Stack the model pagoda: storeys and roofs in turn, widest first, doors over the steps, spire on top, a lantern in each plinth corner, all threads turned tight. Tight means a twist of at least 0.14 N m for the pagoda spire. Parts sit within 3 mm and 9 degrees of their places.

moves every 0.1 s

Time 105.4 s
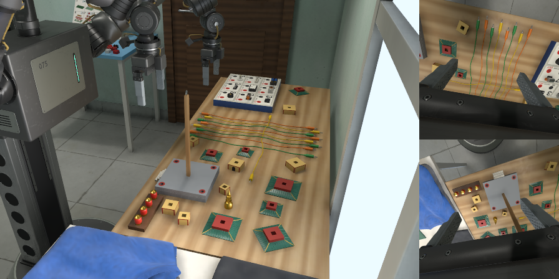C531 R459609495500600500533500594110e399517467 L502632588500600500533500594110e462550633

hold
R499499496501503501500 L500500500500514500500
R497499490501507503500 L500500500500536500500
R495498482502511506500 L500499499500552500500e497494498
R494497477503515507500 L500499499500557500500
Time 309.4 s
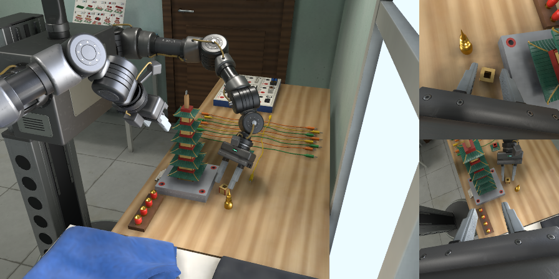C531 R468611454528578556590500456046e399570378 L512684488460578451423500563042e505600571

L500515500
hold
hold
L500500500500500500460
L500500500500500500460
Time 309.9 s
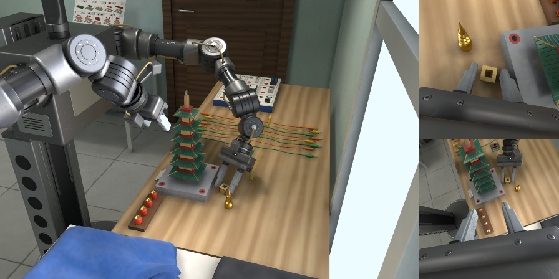C531 R468611454528578556590500456046e399570378 L512687488460578451423500563042e505603570

L500500500500500500460
L500500500500500500463
hold
hold
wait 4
L500486501
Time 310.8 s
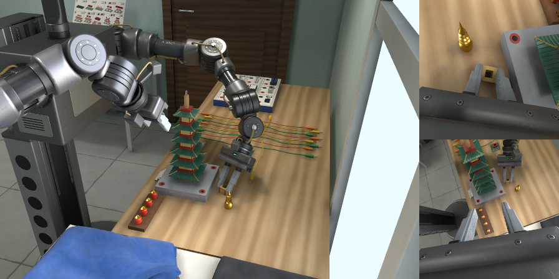C531 R468611454528578556590500456046e399570378 L512687488460578451423500563025e505603570

L500472501
L500462500500499500500
L499460499
L500459498500499500500
L500458497500498500500
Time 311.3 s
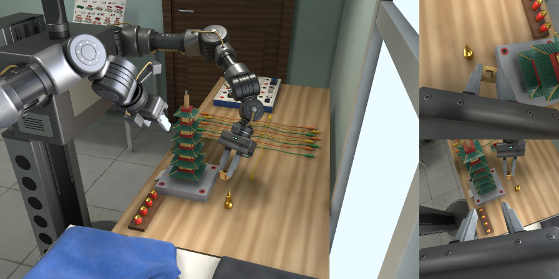C531 R468611454528578556590500456046e399570378 L512670487461578451422500562025e505592574

L500455495499495501500
L499452493499493501500
L499447491499492501500
L499445490499491500500
R500500500 L499443490499491501500
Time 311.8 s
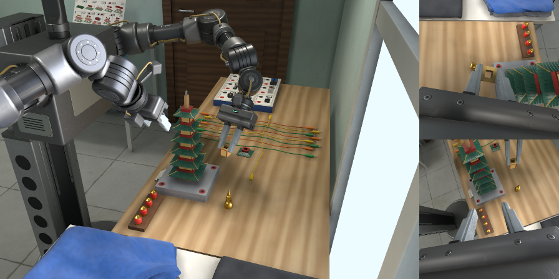C531 R468611454528578556590500456046e399570378 L512645484467577445415500552025e504578579

L496445491499491501500
L492445495499490501500
L486446501499490500500e491469517
L479449509500491500500
L472454515500493500500
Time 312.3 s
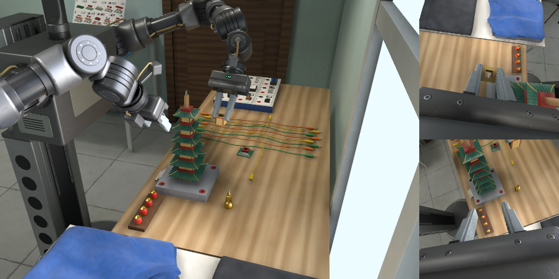C531 R469611454528578556590500456046e399570378 L507618483476576440407500537025e500564586

L467461521501494500500
L464466525501495500500
L462473527502496500500
L463478527502497500500
L469485523502498500500
